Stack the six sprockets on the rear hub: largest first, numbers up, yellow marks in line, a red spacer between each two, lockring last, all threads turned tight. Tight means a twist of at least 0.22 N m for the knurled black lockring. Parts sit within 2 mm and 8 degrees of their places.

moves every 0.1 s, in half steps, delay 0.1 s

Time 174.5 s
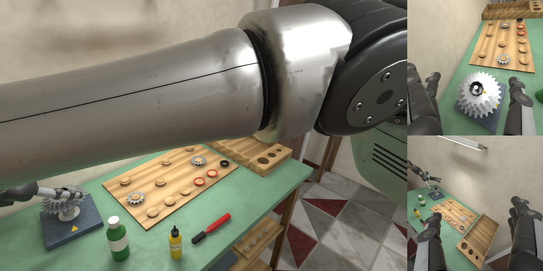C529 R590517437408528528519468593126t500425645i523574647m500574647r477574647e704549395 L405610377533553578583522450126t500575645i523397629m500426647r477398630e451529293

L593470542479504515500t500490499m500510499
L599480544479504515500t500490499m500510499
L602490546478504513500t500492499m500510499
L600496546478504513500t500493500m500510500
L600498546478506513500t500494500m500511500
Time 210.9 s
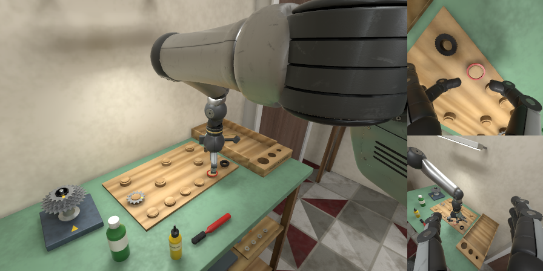C529 R591517437408528528519469593126t500425645i523574647m500574647r477574647e704549395 L514638435500600500502500400047t500533629i523397629m500469631r477402633e487526378

L501540496
L500524498
L500510498r500494494
hold
hold
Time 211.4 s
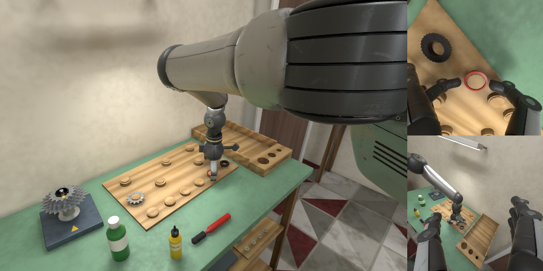C529 R590517437408528528519469593126t500425645i523574647m500574647r477574647e704549395 L515647435501600500502500400047t500533629i523397629m500469631r477402633e490532378

Lr500496496
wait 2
Lt500498500m500504500
Lt500494500m500505500
Lt500491500m500505500r500496496
Lt500493500m500505500
Lm500505500
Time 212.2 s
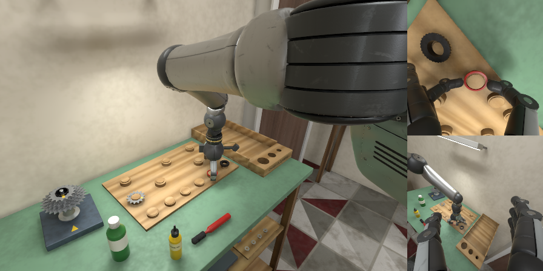C529 R591517437408528528519469593126t500425645i523574647m500574647r477574647e704549395 L515647435501600500502500400037t500528629i523397629m500473631r477402633e490532378

Lt500501500m500502500
Lt500499499i500504503m500505498r500498498
Li500506505r500501501
Lt500496499i500506505m500506498r500503503
Li500506505m500505499r500504503
Li500506505r500504503
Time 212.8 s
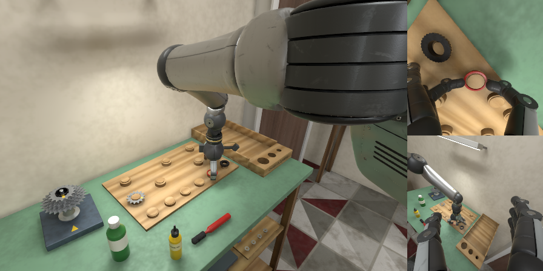C529 R591517437408528528519469593126t500425645i523574647m500574647r477574647e704549395 L515646435501600500502500400035t500528629i523403633m500475630r477405635e490532378

Li500507505r500503502
Li500507504r500503502
L500498498
L500494498i500506503r500503502
L500488498t500497498i500506503r500503502
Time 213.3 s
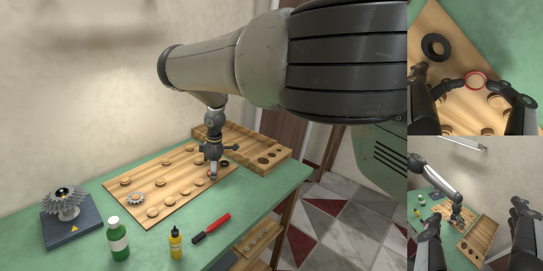C529 R591517437408528528519469593126t500425645i523574647m500574647r477574647e704549395 L515646435501600500502500400035t500527629i523412640m500475631r477409638e490532378

L500480498e502484508
L499478496
L500478498
L500482498
L500488498
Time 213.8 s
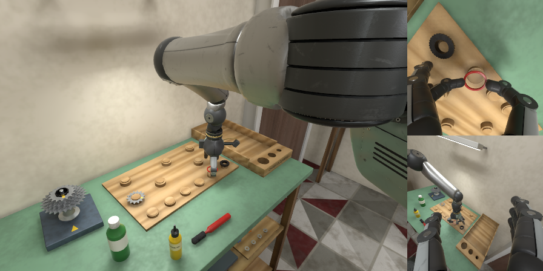C529 R591517437408528528519468593126t500425645i523574647m500574647r477574647e704549395 L514642435501600500502500400035t500527629i523417642m500475631r477412640e489528378

hold
hold
hold
L497470495500500502500
L488442490501500504500
L469424480501500504500
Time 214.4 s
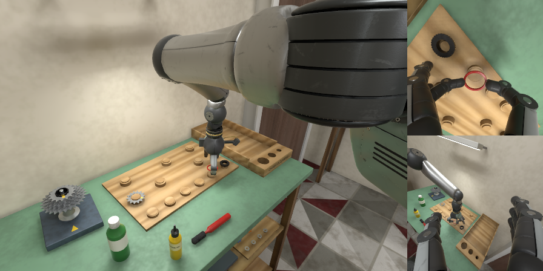C529 R591517437408528528519469593126t500425645i523574647m500574647r477574647e704549395 L514639435500600500502500400035t500527629i523417642m500475631r477412640e487526378

L451420470
L432426461500500502500e445448461
L421438456499500504500
L416450452499500504500
L414458451
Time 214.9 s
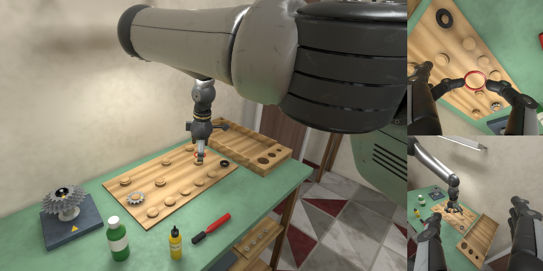C529 R590517437408528528519468593126t500425645i523574647m500574647r477574647e704549396 L500619427496600501502501400035t500527629i523417642m500475631r477412640e473513368

L409466448499500504500
L410470450e458478439
L407474448501500504500e462478437
L407478448501500504500
L407484446499500504500
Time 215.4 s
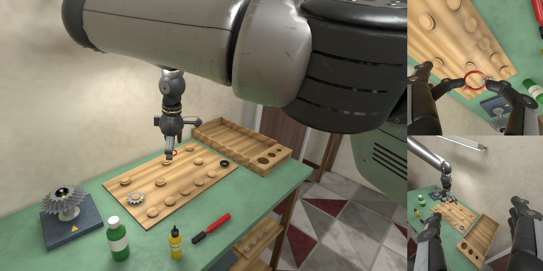C529 R590517437408528528519468593126t500425645i523574647m500574647r477574647e704549395 L475610415494600502501502400035t500527629i523417642m500475631r477412640e460506350

L405486449499500504500
L405490447501500504500
L407492448501500504500
L405494447499500506500e486498452
L407496448e489498457
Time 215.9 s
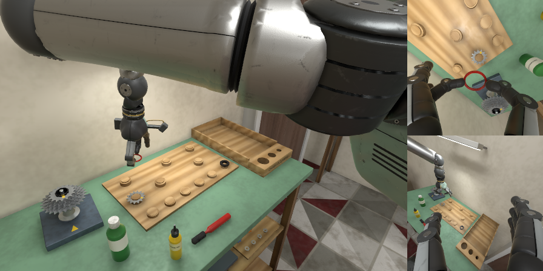C529 R590517437408528528519468593126t500425645i523574647m500574647r477574647e704549396 L449607401490600502501502400035t500527629i523417642m500475631r477412640e452507332

L407500448501500504500e491502459
L409506448501500504500
L407508448501500506500
L410512450
L413522449501500504500
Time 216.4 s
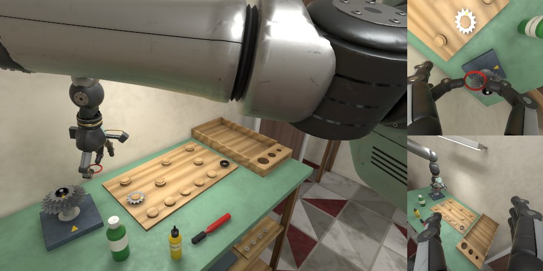C529 R590517437408528528519468593126t500425645i523574647m500574647r477574647e703550396 L423608388487599503501503400035t500527629i523417642m500475631r477412640e450508320

L423528455501500506500
L444530469
L467530480499500504500
L488520490
L499508496
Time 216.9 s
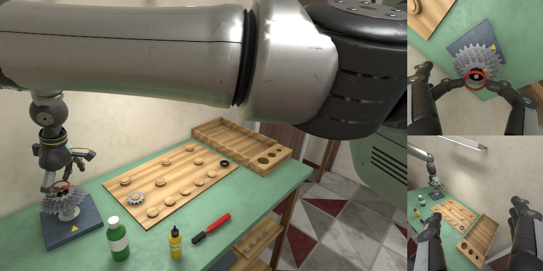C529 R590517437408528528519468593126t500425645i523574647m500574647r477574647e703550396 L404616378484599503501503400035t500527629i523417642m500475631r477412640e449512318

hold
hold
hold
hold
hold
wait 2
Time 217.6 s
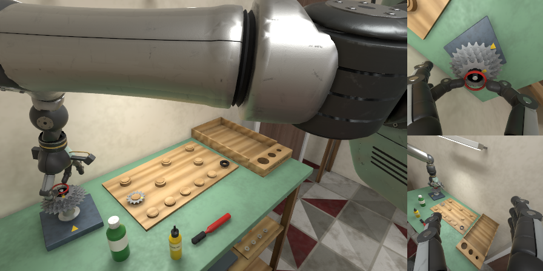C529 R590517437408528528519468593126t500425645i523574647m500574647r477574647e703550396 L404618378483599503501503400035t500527629i523417642m500475631r477412640e449513318

L506496499
hold
hold
hold
L502506500502500500500
L502512500502500498500
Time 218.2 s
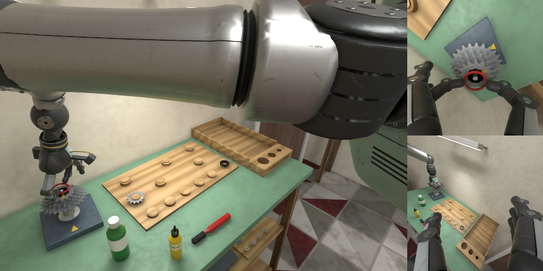C529 R590517437408528528519468593126t500425645i523574647m500574647r477574647e703550396 L404618378483599503501503400035t500527629i523417642m500475631r477412640e449513318

L502510498
Re500500500 L502504498e500512500
L503500497
hold
L500498500
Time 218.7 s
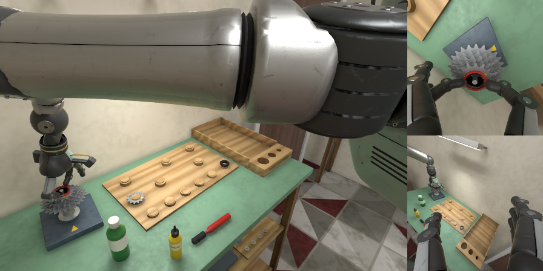C529 R590517437408528528519468593126t500425645i523574647m500574647r477574647e704549396 L404620378484599503501503400035t500527629i523417642m500475631r477412640e449515318

L498498500502500500500
L498498498500500492500
L500500498500500482500
L500502498500500480500
L502500500502500481500
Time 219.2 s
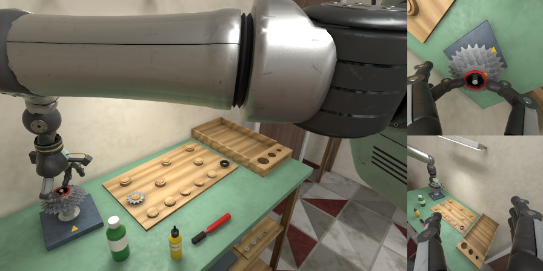C529 R590517437408528529519468593126t500425645i523574647m500574647r477574647e704549396 L404621378493600503501503400035t500527629i523417642m500475631r477412640e450515321

L502498500501500487500
L502496498501500494500
hold
L503498497
hold
hold
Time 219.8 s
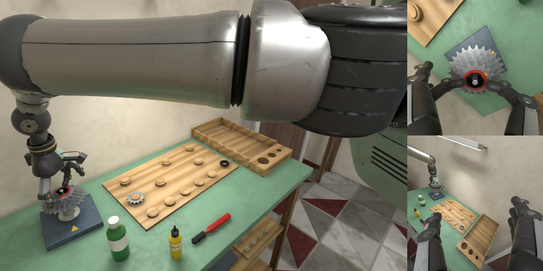C529 R590517437408528528519468593126t500425645i523574647m500574647r477574647e704549396 L404621378501600504501504400035t500527629i523417642m500475631r477412640e451517326

Lt500498500m500504498r500501500
Lt500499500m500502499
Lt500501500m500499500r500499500
hold
Lt500501500m500498500
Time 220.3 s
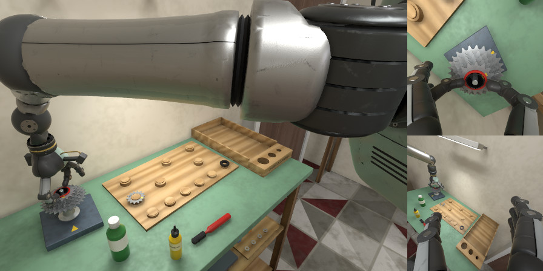C529 R590517437408528528519468593126t500425645i523574647m500574647r477574647e704549396 L404621378501600504501504400035t500528629i523417642m500475631r477411640e451517326

Lt500504500i500492496m500496500r500495496
Li500486492m500496500r500491493
Li500485490r500490492
Li500488491r500491493
Lr500494495
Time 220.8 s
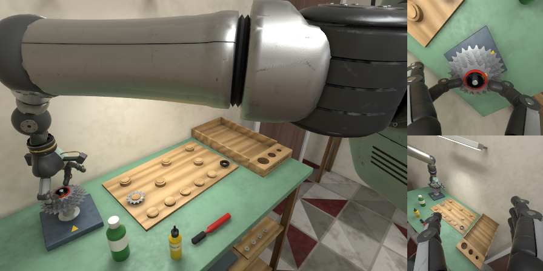C529 R590517437408528528519468593126t500425645i523574647m500574647r477574647e704549396 L404621378501600504501504400042t500531629i523406636m500471631r477404635e451517326

Li500495496
hold
Lr500498498
Lr500497497
hold
L504494499
L504476499r500496497
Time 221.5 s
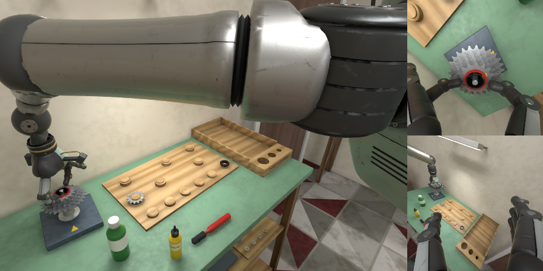C529 R590517437408528528519468593126t500425645i523574647m500574647r477574647e704549396 L404621378501600504501504400044t500532629i523398629m500470631r477400631e451517326

L502462498
L502470498r500498498
L503486497
hold
hold
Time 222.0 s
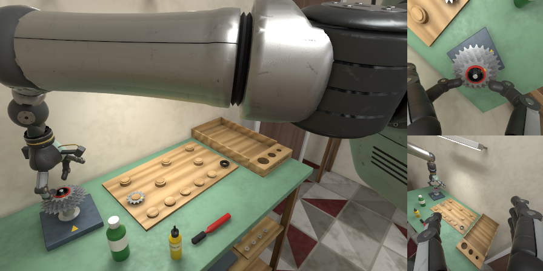C529 R590517437408528528519468593126t500425645i523574647m500574647r477574647e704549396 L404616378501600504501504400044t500532629i523398629m500470631r477397629e450515324

Lm500499500
Lt500505506i500504503m500494505r500504503
Lt500516514i500513510m500481514r500513510
Lt500534516i500522514m500466515r500522514
Lt500534512i500524514m500463510r500524514
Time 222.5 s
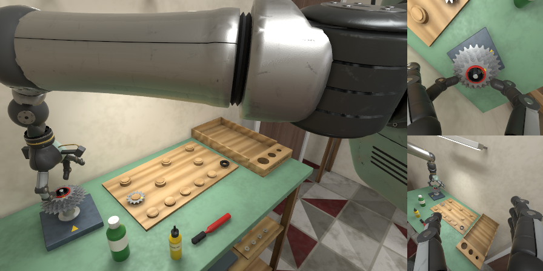C529 R590517437408528528519468593126t500425645i523574647m500574647r477574647e704549396 L404616378501600504501504400065t500541638i523405635m500458641r477404635e450515324

Lt500529503m500475503r500518509
Lt500516499
hold
Lm500499500
L504494499500498500500t500498500i500503500m500501500r500503501
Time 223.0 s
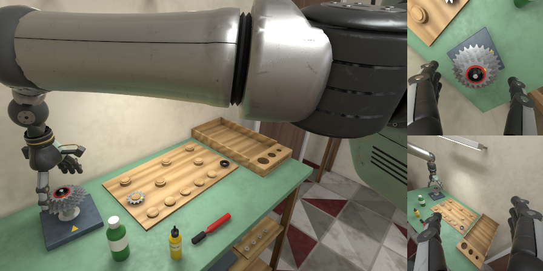C529 R590517437408528528519468593126t500425645i523574647m500574647r477574647e704549396 L404616378501600504501504400126t500575645i523425646m500426647r477426646e450515324

L515474505500484498500t500494500i500506500m500505500r500506500
L531454512500470498500t500491500i500508500m500509500r500509500
L549454520498466500500t500490500i500510500m500510500r500510500
L564464529498464500500t500490500i500510500m500510500r500510500
L569480534498464498500t500492500i500511500m500510500r500511500
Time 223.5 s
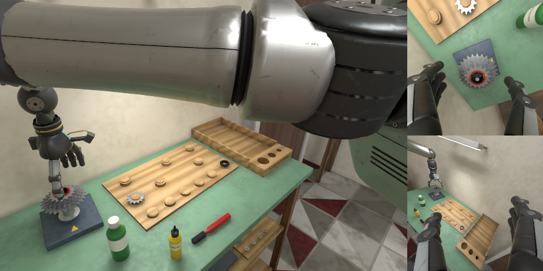C529 R590517437408528528519468593126t500425645i523574647m500574647r477574647e704549396 L410609380501600503519503402114t500567645i523434647m500435647r477435647e450512321

L568492532498464498500t500494500i500511500m500510500r500511500e503492512
L573502534498464498500t500495500i500511500m500510500r500512500
L571508534500464500500t500494500i500511500m500510500r500512500
L570518530500464498500t500493500i500504500m500510500r500505500
L565526529500464498500t500492499i500504500m500504500r500505500
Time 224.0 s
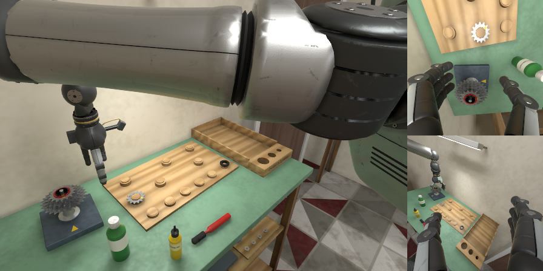C529 R590517437408528528519469593126t500425645i523574647m500574647r477574647e704549396 L430608391500600502554502416087t500556646i523452647m500451647r477453647e450511322

L561536528498464500500t500491500i500504500m500504500
L557544527498464500500t500500499i500502500m500501500r500502500
L548552523500464500500t500490500i500508500m500508499r500508500
L541560518500464500500t500500499i500501500m500501500r500501500
L531564512500464500500t500496500r500499500e511528534
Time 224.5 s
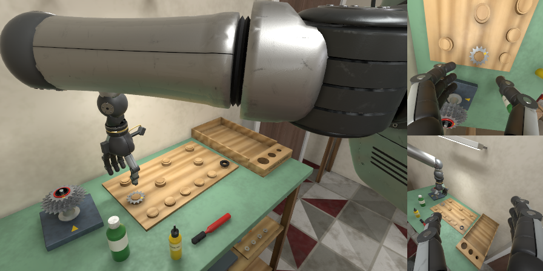C529 R590517437408528528519468593126t500425645i523574647m500574647r477574647e704549396 L444618397500600500577500436076t500550645i523456647m500457647r477457647e452516330

L520560508500466500500e513524530
L511550502500470500500t500498500
L506538499500478500500
L504520499
L502506500502496500500
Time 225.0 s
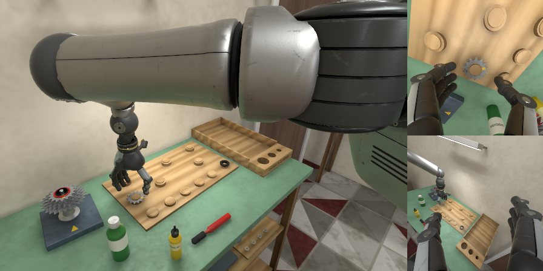C529 R590517437408528528519468593126t500425645i523574647m500574647r477574647e704549396 L449634399500600499592499461072t500546645i523457647m500457647r477457647e454523336

hold
hold
L502498498
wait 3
L500498498
hold
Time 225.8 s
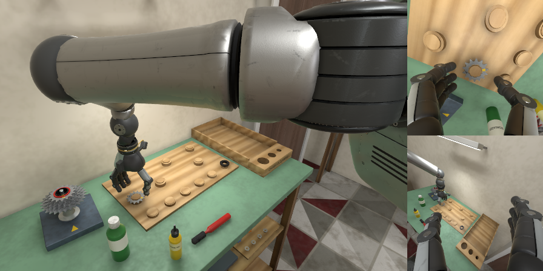C529 R590517437408528528519468593126t500425645i523574647m500574647r477574647e704549396 L449635399501600500593499462071t500546645i523457647m500457647r477457647e454524336

hold
L502498498
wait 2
L502524498500500502500
L503548495
L503542497
L502522500
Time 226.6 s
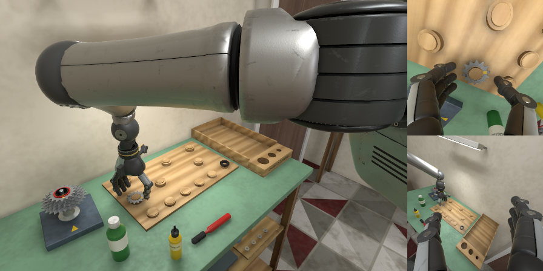C529 R590517437408528528519468593126t500425645i523574647m500574647r477574647e704549396 L449640399500600500593500462071t500546645i523457647m500457647r477457647e455526338

L502508498
L501502496
hold
hold
hold
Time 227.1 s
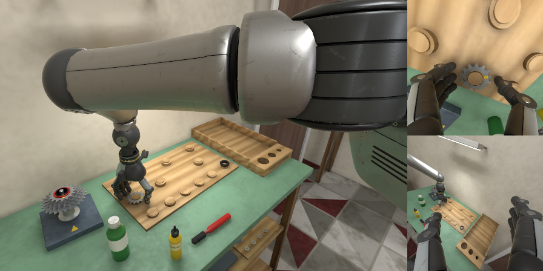C529 R590517437408528528519468593126t500425645i523574647m500574647r477574647e704549396 L449644399500600500593500462071t500546645i523457647m500457647r477457647e456528338

Lt500498500i500502500m500501500r500502500
Lt500495500i500505500m500505500r500505500
Lt500492500i500508500m500508500r500509500
Lt500489500i500511500m500511500r500511500
Lt500499500i500501500m500501500r500501500
Lt500496499i500502499m500502499r500501499
hold
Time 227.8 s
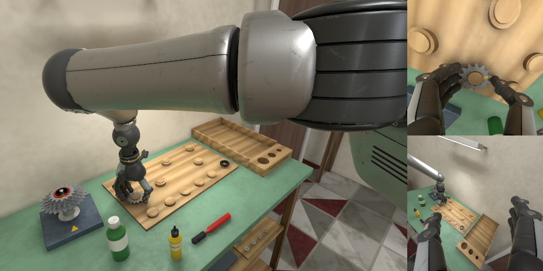C529 R590517437408528528519468593126t500425645i523574647m500574647r477574647e704549396 L449644399500600500593500462059t500539645i523465647m500463647r477465647e456528338

Lt500495499i500502499m500504499r500502499
Lt500496500r500502500
Li500501500m500505499
hold
Lt500496500
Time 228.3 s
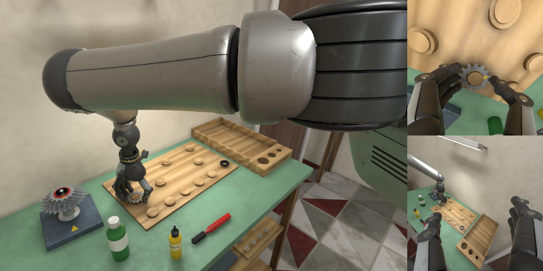C529 R590517437408528528519468593126t500425645i523574647m500574647r477574647e704549396 L449644399500600500593500462058t500538645i523466646m500463646r477466646e456528338

L502494500m500505500
L502490500
L502482498
L502478498
L502476498
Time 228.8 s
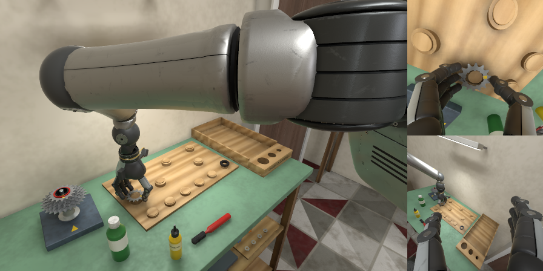C529 R590517437408528528519468593126t500425645i523574647m500574647r477574647e704549396 L449641399500600500593500462058t500537645i523467646m500462647r477467646e455527338

L502478500
L502486500498500500500
L502492498
hold
hold
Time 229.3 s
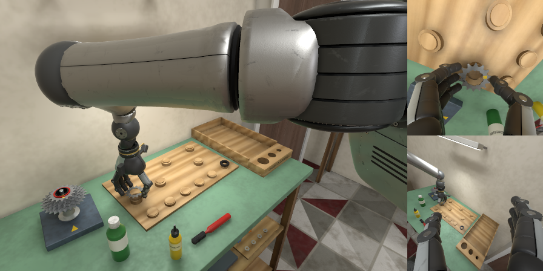C529 R590517437408528528519468593126t500425645i523574647m500574647r477574647e704549396 L449638399500600499593500462058t500537645i523467646m500462647r477467646e455525337

hold
L499470496502512500500e495480497
L495440495502526500500
L481414488502530500500
L467406478500530500500
L449410472500532500500
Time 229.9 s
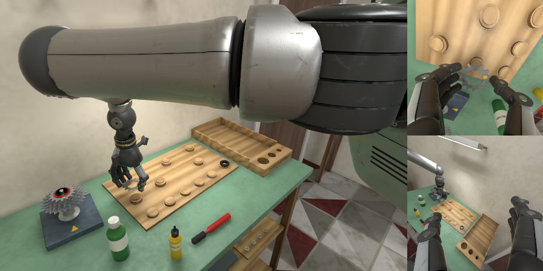C529 R590517437408528528519468593126t500425645i523574647m500574647r477574647e704549396 L447627398500600501586500449057t500537645i523467646m500462647r477467646e452519332

L435422465502532498500
L421440457502530498500
L412456453500530500500
L406474451500530500500e500484492
L406492451500530500500
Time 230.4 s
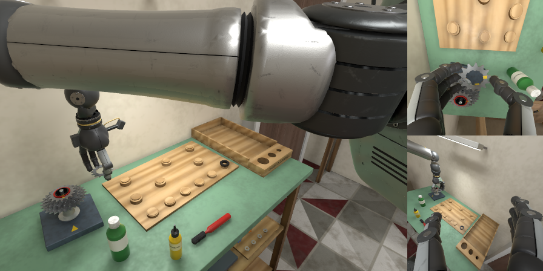C529 R590517437408528528519468593126t500425645i523574647m500574647r477574647e704549396 L427608389501600502567501426057t500537645i523467646m500462647r477467646e450513321

L413510455500530500500
L423528457500530500500
L445536471500526500500
L472536483500520500500
L491522494500510502500
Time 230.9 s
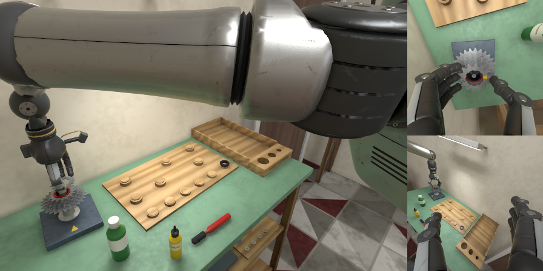C529 R590517437408528529519468593126t500425645i523574647m500574647r477574647e704549396 L405613378503600502545500411057t500537645i523467646m500462647r477467646e450514325

L499508494
L503500497
hold
hold
hold
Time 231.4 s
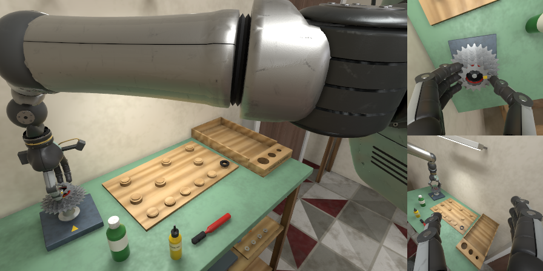C529 R590517437408528528519468593126t500425645i523574647m500574647r477574647e704549396 L404616377503600502541500409057t500537645i523467646m500462647r477467646e451516327

hold
hold
hold
L506496499
hold
hold
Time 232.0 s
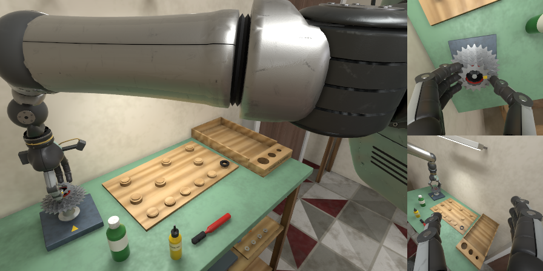C529 R590517437408528528519468593126t500425645i523574647m500574647r477574647e704549396 L404616377503600502541500409057t500537645i523467646m500462647r477467646e451516327

hold
L502500498500502500500
L502504498
L502504498
L504502499
hold
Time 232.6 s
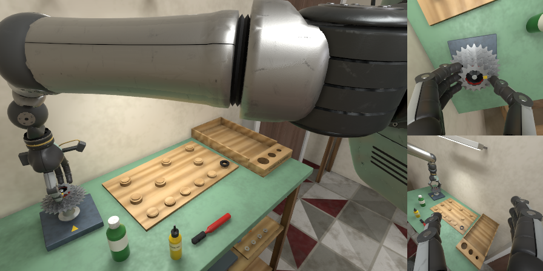C529 R590517437408528528519468593126t500425645i523574647m500574647r477574647e704549396 L404617377503600502541500409057t500537645i523467646m500462647r477467646e451516327

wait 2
Lt500498500m500503500
Lt500499500m500501500
Lt500501500i500499500m500499500r500499500
Lt500501500
Lt500502500i500498500m500499500r500498500
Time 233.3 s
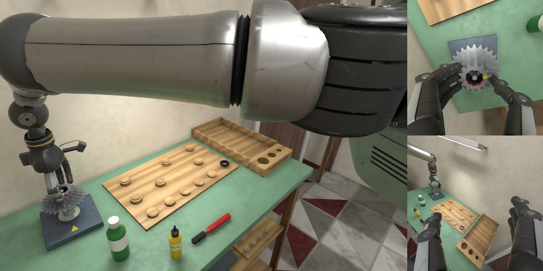C529 R590517437408528528519468593126t500425645i523574647m500574647r477574647e704549396 L404618377503600502541500409059t500538645i523467646m500461647r477467646e451516327

Lt500502500i500498500m500499500r500498500
Lt500505500i500494500m500495500r500494500
Lt500505500i500493501m500496500r500493501
hold
Lm500500499
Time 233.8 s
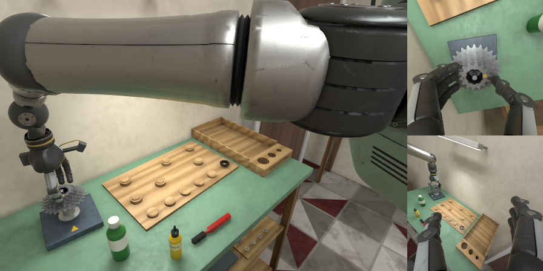C529 R590517437408528528519468593126t500425645i523574647m500574647r477574647e704549396 L404618377503600502541500409066t500541645i523461646m500458647r477462646e451516327

Lm500501500
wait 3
L502476498
L503458497
L503468497
L503488497
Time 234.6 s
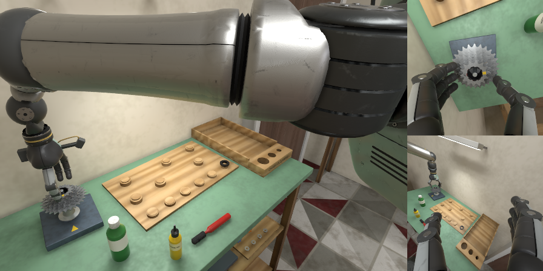C529 R590517437408528528519468593126t500425645i523574647m500574647r477574647e704549396 L404613377503600502541501409068t500543645i523459647m500458647r477459647e450515326

hold
hold
hold
hold
Lt500502500i500496500m500498500r500496500
